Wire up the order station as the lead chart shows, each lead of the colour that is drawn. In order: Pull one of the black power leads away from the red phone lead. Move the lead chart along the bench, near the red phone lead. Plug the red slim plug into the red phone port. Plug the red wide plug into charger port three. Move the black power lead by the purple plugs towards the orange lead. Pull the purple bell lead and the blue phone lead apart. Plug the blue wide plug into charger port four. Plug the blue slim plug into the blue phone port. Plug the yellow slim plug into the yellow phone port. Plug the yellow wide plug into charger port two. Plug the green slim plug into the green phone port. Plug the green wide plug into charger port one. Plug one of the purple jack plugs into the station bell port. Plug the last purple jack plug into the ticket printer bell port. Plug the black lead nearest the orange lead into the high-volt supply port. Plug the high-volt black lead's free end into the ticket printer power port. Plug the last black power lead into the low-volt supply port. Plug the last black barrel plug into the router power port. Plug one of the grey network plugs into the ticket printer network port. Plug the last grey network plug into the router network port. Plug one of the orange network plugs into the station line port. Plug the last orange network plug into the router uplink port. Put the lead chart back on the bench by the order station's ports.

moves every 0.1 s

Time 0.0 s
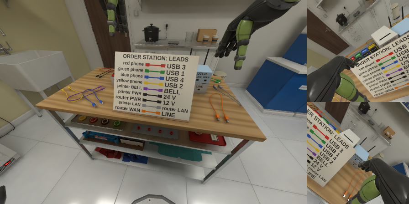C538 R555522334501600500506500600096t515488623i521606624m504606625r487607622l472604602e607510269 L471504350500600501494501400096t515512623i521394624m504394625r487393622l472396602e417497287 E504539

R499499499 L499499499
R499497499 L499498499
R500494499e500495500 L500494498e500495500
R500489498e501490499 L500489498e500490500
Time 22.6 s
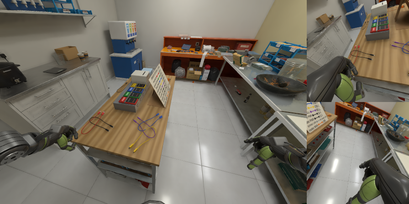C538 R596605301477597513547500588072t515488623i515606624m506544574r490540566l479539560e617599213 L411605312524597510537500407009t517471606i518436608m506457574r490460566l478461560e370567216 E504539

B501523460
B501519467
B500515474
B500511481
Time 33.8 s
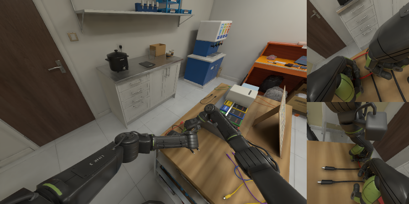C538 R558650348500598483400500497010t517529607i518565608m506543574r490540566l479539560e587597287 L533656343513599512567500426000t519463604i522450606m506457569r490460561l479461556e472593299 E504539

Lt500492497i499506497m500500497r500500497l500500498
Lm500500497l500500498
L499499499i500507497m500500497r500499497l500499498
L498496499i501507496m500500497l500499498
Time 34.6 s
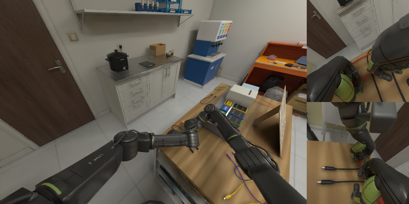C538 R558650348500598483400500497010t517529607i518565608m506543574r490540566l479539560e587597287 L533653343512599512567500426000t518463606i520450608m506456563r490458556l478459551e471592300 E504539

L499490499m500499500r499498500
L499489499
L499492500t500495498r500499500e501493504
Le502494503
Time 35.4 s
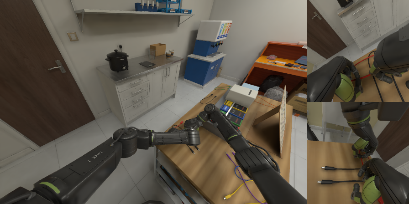C538 R557650348500598483400500497010t517529607i518565608m506543574r490540566l479539560e587597287 L533650343512599512567500426000t518463606i520450608m506455563r490457556l478459551e470589302 E504539

R494511497
R495513496
R498511497
R499509498
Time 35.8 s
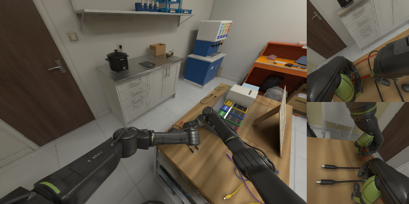C538 R556656347500598483400500497010t517529607i518565608m506543574r490540566l479539560e585599287 L533650343512599512567500426000t518463606i520450608m506455563r490457556l478459551e470589302 E504539

R498508499
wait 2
R499502498
Ri499500500
Rt499505501i500495500
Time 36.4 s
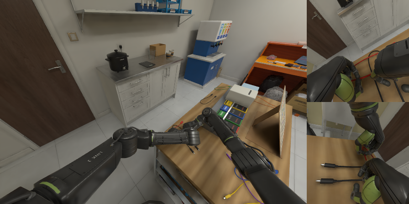C538 R556657348500599483400500497010t518529606i518565608m506543574r490540566l479539560e584599287 L533650344512599512567500426000t518463606i520450608m506455563r490457556l478459551e470589302 E504539

hold
Ri501495500
Rt500502500i501495500
Ri501495500
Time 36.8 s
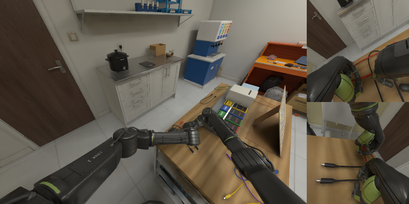C538 R556657348500599483400500497002t518534606i519558608m506543574r490540566l479539560e584599287 L533650344512599512567500426000t518463606i520450608m506455563r490457556l478459551e470589302 E504539

R498502498t499502500i500495500
Rt499503501i500495500 L499499499
Ri500495500
Rt500503501i501495500
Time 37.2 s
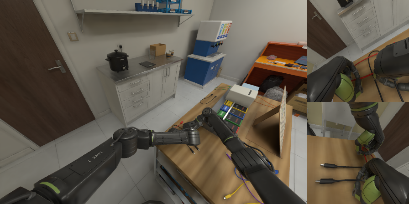C538 R556657348500599483400500497000t518536606i519553608m506543574r490540566l479539560e584599287 L533650344512599512567500426000t518463606i520450608m506455563r490457556l478459551e470589302 E504539

Rt500503500i501495499
Rt500504500i501495499
hold
Rt500502499i500496498r500500499l500500499
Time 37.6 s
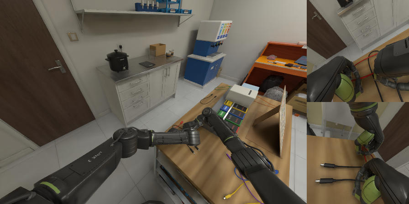C538 R556657348500599483400500497000t518536606i520551608m506543574r490540566l478539560e584599287 L533650343512599512567500426000t518463606i520450608m506455563r490457556l478459551e470589302 E504539

Rt500506497i501493496m500500497r500500497l501500497
Rt501510495i502490494
Rm500500497r500500497l501501497
Rm500500497r500500497l501500497
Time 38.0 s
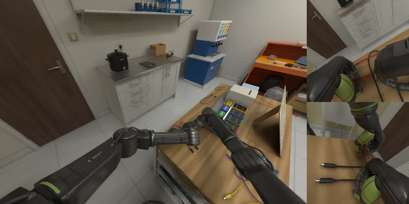C538 R556657348500599483400500497000t518537606i519550607m506543571r490540563l479540556e584599287 L533650343512599512567500426000t518463606i520450608m506455563r490457556l478459551e470589302 E504539

Rm500500497r500500497l500500498
Rm500500497r500500497l500500498
Rm500500497r500500497l500500498
R499498497m500500497l500501498
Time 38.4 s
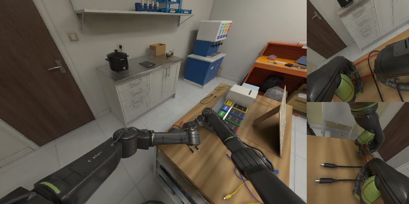C538 R556657348500599483400500497000t519537606i519550607m506544567r491540559l479540553e584599287 L533650343512599512567500426000t518463606i520450608m506455563r490457556l478459551e470589302 E504539

R499495497m500500497r500501498l500501498
R499492499i502491494m500500497
R499490499t500508496i502492495m500501498r499501499l500501499
R499490499t500505498i501495497r499501499l500501499
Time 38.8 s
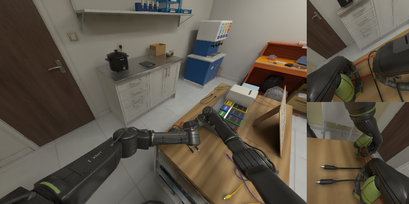C538 R556654347500598483400500497000t518537606i519550608m506544563r490541557l478541552e585599287 L533650343512599512567500426000t518463606i520450608m506455563r490457556l478459551e470589302 E504539

R499490499
R500487499r500502499
R500486499t500505498i501495497
R499491499
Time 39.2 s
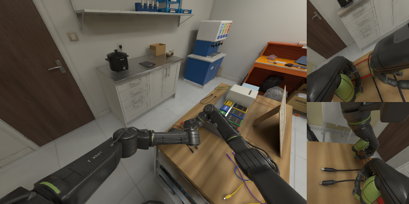C538 R556649347500599483400500497000t518537606i519551608m506544563r490543556l478542551e586598286 L533650343512599512567500426000t518463606i520450608m506455563r490457556l478459551e470589302 E504539

hold
hold
hold
hold
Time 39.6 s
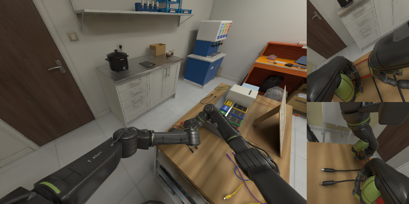C538 R556649347500598483400500497000t518537606i519551608m506544563r490543556l478542551e587598286 L533650343512599512567500426000t518463606i520450608m506455563r490457556l478459551e470589302 E504539

hold
hold
hold
hold
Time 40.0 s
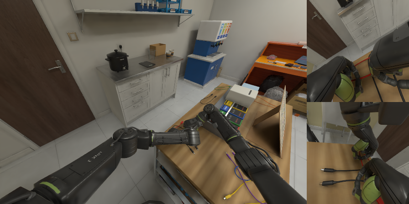C538 R556649347500598483400500497000t518537606i519551608m506544563r490543556l478542551e587598286 L533650343512599512567500426000t518463606i520450608m506455563r490457556l478459551e470589302 E504539

hold
hold
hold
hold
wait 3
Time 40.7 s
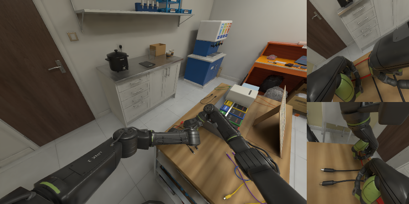C538 R556649347500598483400500497000t518537606i519551608m506544563r490543556l478542551e586598286 L533650343512599512567500426000t518463606i520450608m506455563r490457556l478459551e470589302 E504539

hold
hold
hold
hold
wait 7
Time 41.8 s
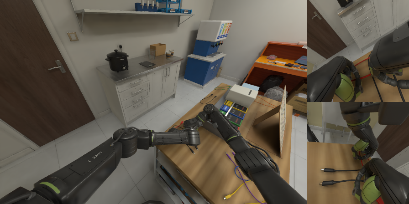C538 R556649347500598483400500497000t518537606i519551608m506544563r490543556l478542551e586598286 L533650343512599512567500426000t518463606i520450608m506455563r490457556l478459551e470589302 E504539

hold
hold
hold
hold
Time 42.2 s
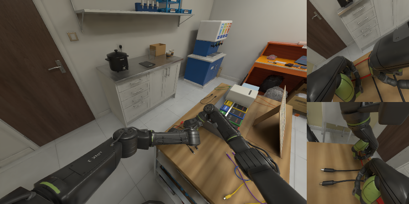C538 R556649347500598483400500497000t518537606i519551608m506544563r490543556l478542551e587598286 L533650343512599512567500426000t518463606i520450608m506455563r490457556l478459551e470589302 E504539

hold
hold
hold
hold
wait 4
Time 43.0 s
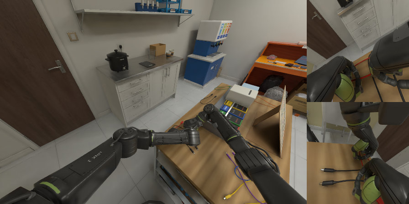C538 R556649347500598483400500497000t518537606i519551608m506544563r490543556l478542551e586598286 L533650343512599512567500426000t518463606i520450608m506455563r490457556l478459551e470589302 E504539

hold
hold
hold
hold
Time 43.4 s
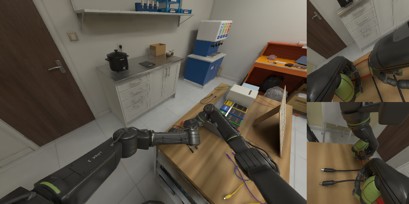C538 R556649347500598483400500497000t518537606i519551608m506544563r490543556l478542551e586598286 L533650343512599512567500426000t518463606i520450608m506455563r490457556l478459551e470589302 E504539

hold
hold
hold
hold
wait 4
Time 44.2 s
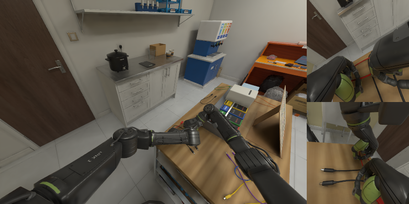C538 R556649347500598483400500497000t518537606i519551608m506544563r490543556l478542551e586598286 L533650343512599512567500426000t518463606i520450608m506455563r490457556l478459551e470589302 E504539

R508493495500503500500
R517488492501505501500
R525484489502507502500
R529482488502509503500
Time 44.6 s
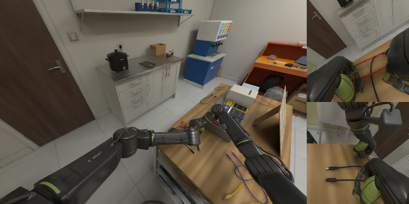C538 R564644344497599485400498506000t518537606i519551608m506544563r490543556l478542551e593599281 L533650343512599512567500426000t518463606i520450608m506455563r490457556l478459551e470589302 E504539

R530480488501510503500
R528479488501510503500
R526476490501510503500
R523474492501510503500
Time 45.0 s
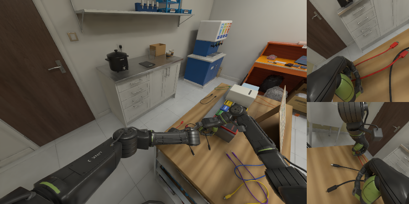C538 R576635340490599488402493521000t518537606i519551608m506544563r490543556l478542551e603598272 L533650343512599512567500426000t518463606i520450608m506455563r490457556l478459551e470589302 E504539

R519473494502510503500
R517471495502510503500
R515470496501510503500
R514469497501511503500
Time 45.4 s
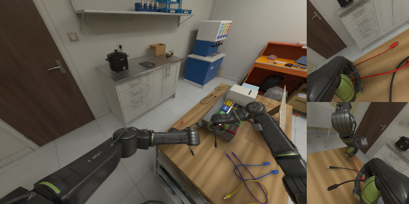C538 R583623339484598492407488535000t518537606i519551608m506544563r490543556l478542551e610595266 L533650343512599512567500426000t518463606i520450608m506455563r490457556l478459551e470589302 E504539

R513470497502511503500
R513469497502510503500
R514469497501510503500
R513470496501510503500
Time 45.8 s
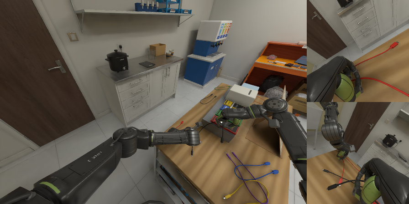C538 R590610338479598498415483549000t518537606i519551608m506544563r490543556l478542551e615592261 L533650344512599512567500426000t518463606i520450608m506455563r490457556l478459551e470589302 E504539

R513470496502511503500e511489489
R513470497502511503500e511488489
R514469497502511503500
R513469496502510503500
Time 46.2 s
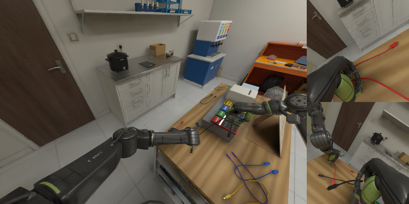C538 R596597338474597505425477562000t518537606i519551608m506544563r490543556l478542551e620587256 L533650344512599512567500426000t518463606i520450608m506455563r490457556l478459551e470589302 E504539

R513470496501510503500
R513470497501510503500
R513469497502511503500
R512469496502511503500
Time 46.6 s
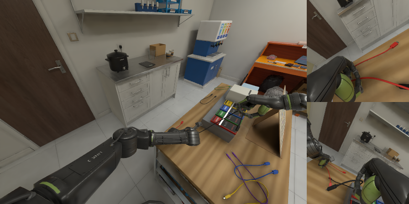C538 R601584337471595511437472573000t518537606i519551608m506544563r490543556l478542551e623583252 L533650344512599512567500426000t518463606i520450608m506455563r490457556l478459551e470589302 E504539

R512470496502510502500
R513470497502510503500
R513470497502510503500
R512471496501510503500
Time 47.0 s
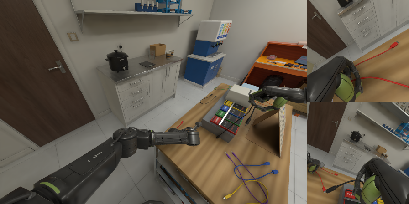C538 R607572336469593518450468580000t518537606i519551608m506544563r490543556l478542551e625578250 L533650344512599512567500426000t518463606i520450608m506455563r490457556l478459551e470589302 E504539

R510475497501509502500
R507481497501507501500
R503489498
hold
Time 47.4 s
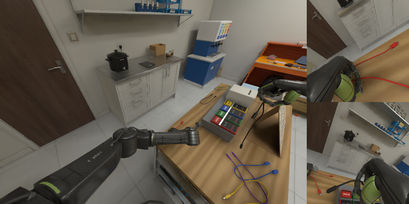C538 R610565336469593522457466584000t518537606i519551608m506544563r490543556l478542551e627575248 L533650344512599512567500426000t518463606i520450608m506455563r490457556l478459551e470589302 E504539

hold
hold
hold
hold
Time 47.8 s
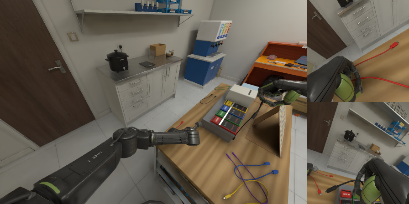C538 R610565336469593522457466584000t518537606i519551608m506544563r490543556l478542551e627575248 L533650344512599512567500426000t518463606i520450608m506455563r490457556l478459551e470589302 E504539

hold
hold
hold
hold
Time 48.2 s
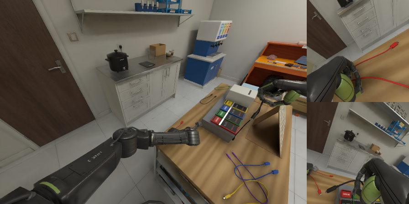C538 R610565336469593522457466584000t518537606i519551608m506544563r490543556l478542551e627575248 L533650344512599512567500426000t518463606i520450608m506455563r490457556l478459551e470589302 E504539

hold
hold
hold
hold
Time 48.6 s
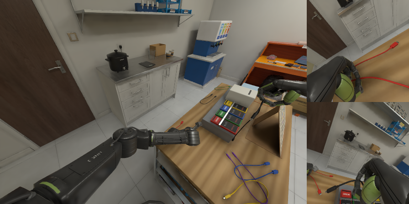C538 R610565336469593522457466584000t518537606i519551608m506544563r490543556l478542551e627575248 L533650344512599512567500426000t518463606i520450608m506455563r490457556l478459551e470589302 E504539

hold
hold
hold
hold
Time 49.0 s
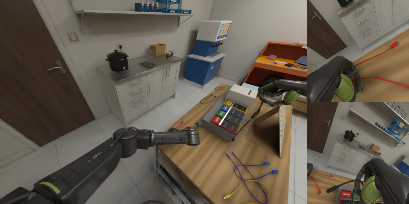C538 R610565336469593522457466584000t518537606i519551608m506544563r490543556l478542551e627575248 L533650344512599512567500426000t518463606i520450608m506455563r490457556l478459551e470589302 E504539

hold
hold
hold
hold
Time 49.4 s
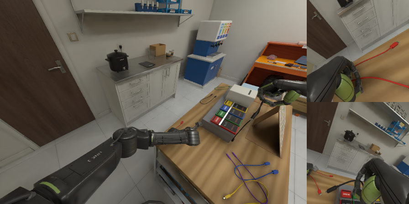C538 R610565336469593522457466584000t518537606i519551608m506544563r490543556l478542551e627575248 L533650344512599512567500426000t518463606i520450608m506455563r490457556l478459551e470589302 E504539

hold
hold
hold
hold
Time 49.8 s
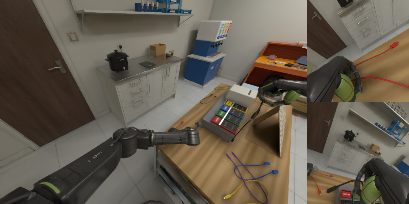C538 R610565336469593522457466584000t518537606i519551608m506544563r490543556l478542551e627575248 L533650344512599512567500426000t518463606i520450608m506455563r490457556l478459551e470589302 E504539

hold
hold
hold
R499498499 L499497500
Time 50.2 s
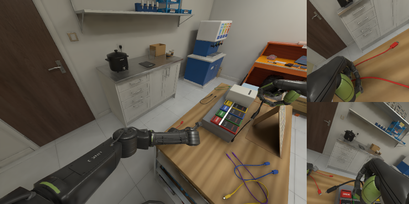C538 R610565336469593522457466584000t518537606i519551608m506544563r490543556l478542551e627575248 L533650344512599512567500426000t518463606i520450608m506455563r490457556l478459551e470589302 E504539

R503494499t500507497i501493496 L500490502t501493496i501507495
R507491499i501493495 L501481505
R510490500t500508496 L502473507
R510491501 L501470509500501500500
